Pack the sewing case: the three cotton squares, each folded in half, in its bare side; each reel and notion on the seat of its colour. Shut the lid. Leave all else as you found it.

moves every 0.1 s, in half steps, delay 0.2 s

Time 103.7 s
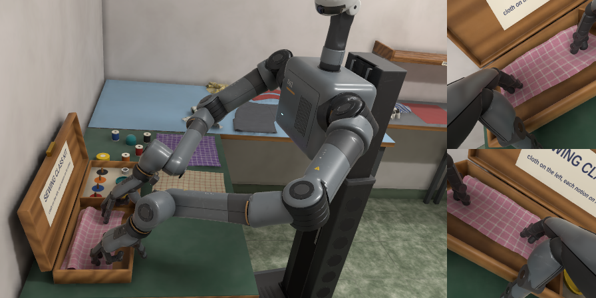C529 R450699485513598486401512489096t517488622i529606623m506606624r487541567e506643578 L455699446509598517599489512096t517512622i529395624m506391624r487460566e560625420

R512502501 L512504501m500504501
R512502501 L513504502m500504501
R512502501 L514504501m500505501
R510502500m500498501 L513504500
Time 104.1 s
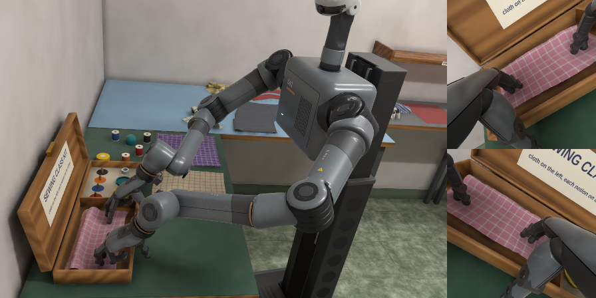C529 R452699485513598486401512489096t517488622i529606623m506606624r487541567e507644579 L457699446509598517599489512096t517512622i529395624m506392624r487460566e562624419

R510502500 L513504500
R512502501 L513504502m500504501
R512502501 L514504501
R512502501 L514504501
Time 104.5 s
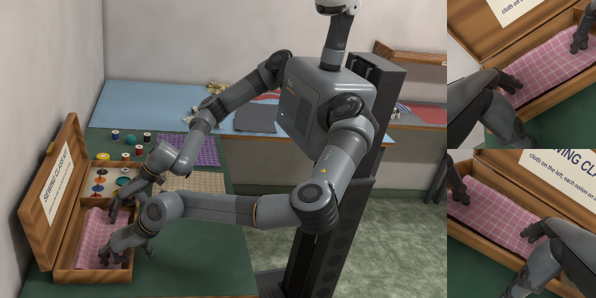C529 R454699486513598486401512489096t517488622i529606623m506606624r487541567e507645580 L460699447509598517599489512096t517512622i529395624m506394624r487460566e564624418

R512502501 L514504501
R510502500 L512504501
R506502499 Lm500502500
hold
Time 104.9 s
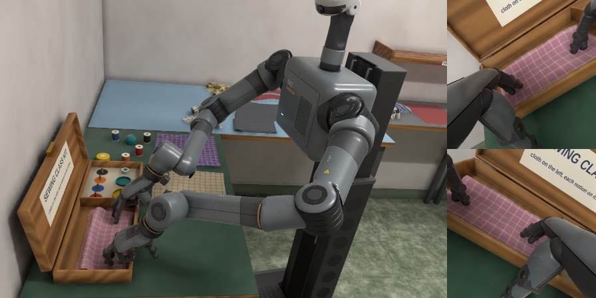C529 R457699486513598486401511489096t517488622i529606623m506606625r487541567e508646581 L462699447509598516599489512096t517512622i529395624m506395625r487460566e566624417

hold
hold
Rm500499501 Lm500501501
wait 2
Lm500500501
R500504500
Rm500499500
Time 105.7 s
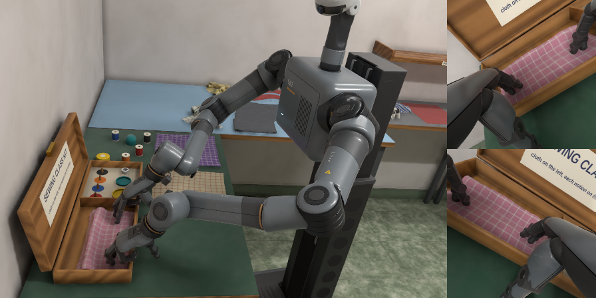C529 R458699486513598486401511489096t517488622i529606623m506606625r487541567e508646581 L463699447509598516599489512096t517512622i529395624m506395625r487460566e566624417

Lm500500499
Rm500498500
Rm500498500 Lm500500499
hold
Lm500499500
Lm500499501
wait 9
R498498499t500504501i500497501m500497500 L500500500t500496501i500503501
R498490499501498498500t500512501i499489501m500493500 L500492500500500497500t500487502i499510501m500506500
R498480499503498500500t500517501i499485501m500488500 L498482499497500498500t500483502i499515501m500511500
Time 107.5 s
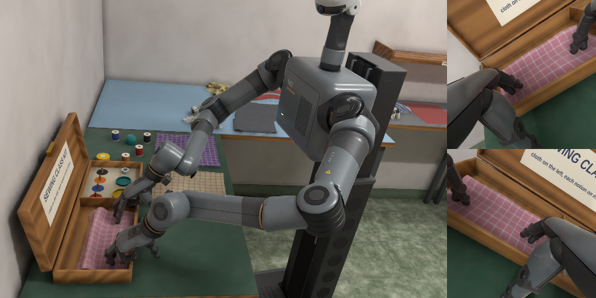C529 R458699486513598486401512489096t517488622i529606623m506606624r487541567e508646581 L463699447509598517599489512096t517511622i529395624m506394625r487460566e566624417

R500474500504500501500i499488500m500488500 L498474499496500499500t500486501i499512500m500511500
R500470500504500501500t500512500i499489500m500488500 L497470500t500489500i499510500m500511500
R499468502504498501500t500513500i499488500m500488500 L497470500497500500500t500489500i499511500m500511500
R497474500503498502500t500508500i499488500m500488500 L497474500494500501500i499511500m500512500
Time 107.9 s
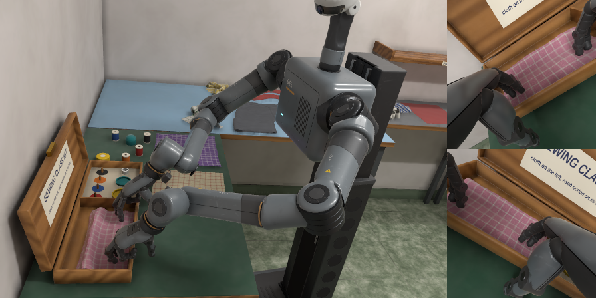C529 R457695486513598489401512488070t517505623i528590625m506593624r487541567e507644581 L463695447510598514598488512071t517495624i528410625m506405625r487460566e566622416

R497480500t500505500i499494500m500488500 L496478499i499510500m500512500
R494484501t500503500i500495500m500495500 L493484500t500497500i500505500m500511500
R489488502m500495500 L488488499i500504500m500505500
R483492500t500503500i500497500 L484492498t500498500m500504500
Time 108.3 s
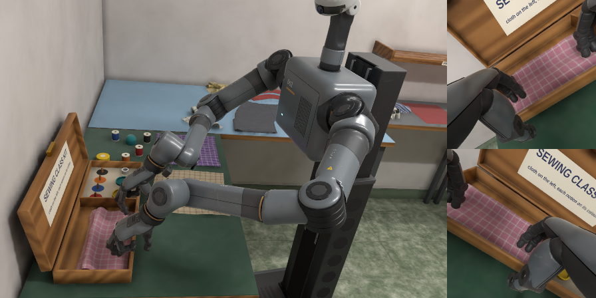C529 R457690486512599490401511487047t517514624i526578625m506578625r487541567e505643581 L462690447510599512599488513048t517486624i526423625m506419625r487460566e565620415

R478494499t500501500m500498500 L477492498t500501500i500501500m500501500
R474494498t500508499i500495499m500496499r500500498 L472494497t500495499i500503499m500504499
R471494498t500501500i500499500m500499500r500499500 L472494497t500498500i500500499m500501500
R471496498i500501500m500501500 L475496496t500495499i500502499m500502499
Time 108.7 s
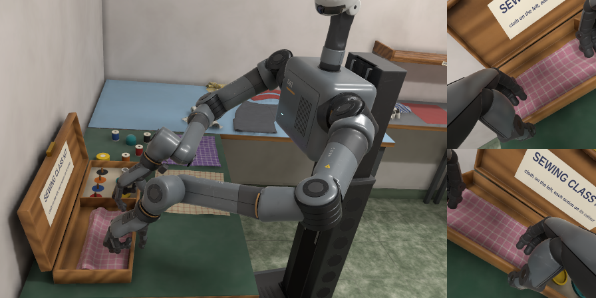C529 R453688486512599491401511487041t517517624i526575625m506575624r487541567e504641579 L458688446510599512599488513043t517485624i526425625m506424625r487460566e562620417

R474498498r500500501 L474498498t500499500i500498500m500499500
R474500498t500499500m500501500 L472500497i500499501
R474502498 L474504498t500501500
R476508499 L475508496
